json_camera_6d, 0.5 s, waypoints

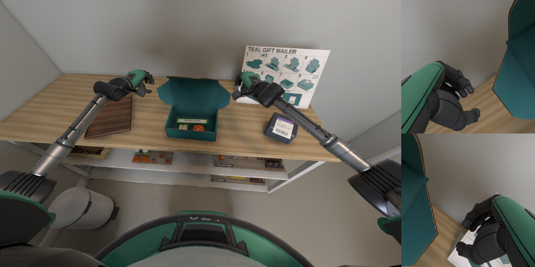R 176 -210 623, -10 6 99, -10 -99 5, 26, tips 15 26 125, 21 67 125, 4 67 125, -13 67 121, -28 70 109. L -239 -224 636, 17 8 98, -18 98 -5, 26, tips 15 -26 125, 21 -67 125, 4 -68 125, -13 -68 122, -27 -70 109. Base. Head 2 50. Camera 560, 0 -60 -80
{"right": {"position": [0.176, -0.210, 0.623], "rotation": [-0.990, 0.098, -0.106, -0.104, -0.993, 0.052], "gripper": 0.026, "thumb": [0.015, 0.026, 0.125], "index": [0.021, 0.067, 0.125], "middle": [0.004, 0.067, 0.125], "ring": [-0.013, 0.067, 0.121], "little": [-0.028, 0.070, 0.109]}, "left": {"position": [-0.239, -0.224, 0.636], "rotation": [0.970, 0.165, -0.179, -0.177, 0.983, -0.052], "gripper": 0.026, "thumb": [0.015, -0.026, 0.125], "index": [0.021, -0.067, 0.125], "middle": [0.004, -0.068, 0.125], "ring": [-0.013, -0.068, 0.122], "little": [-0.027, -0.070, 0.109]}, "base": [0.000, 0.000, 0.000], "head": [0.043, 0.873]}

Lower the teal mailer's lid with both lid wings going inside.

{"right": {"position": [0.176, -0.211, 0.623], "rotation": [-0.990, 0.098, -0.105, -0.104, -0.993, 0.053], "gripper": 0.026, "thumb": [0.015, 0.026, 0.124], "index": [0.021, 0.067, 0.125], "middle": [0.004, 0.068, 0.125], "ring": [-0.013, 0.067, 0.121], "little": [-0.028, 0.070, 0.109]}, "left": {"position": [-0.240, -0.224, 0.637], "rotation": [0.974, 0.159, -0.159, -0.168, 0.985, -0.046], "gripper": 0.026, "thumb": [0.015, -0.026, 0.125], "index": [0.021, -0.067, 0.126], "middle": [0.004, -0.068, 0.125], "ring": [-0.013, -0.068, 0.122], "little": [-0.027, -0.070, 0.109]}, "base": [0.000, 0.000, 0.000], "head": [0.044, 0.872]}
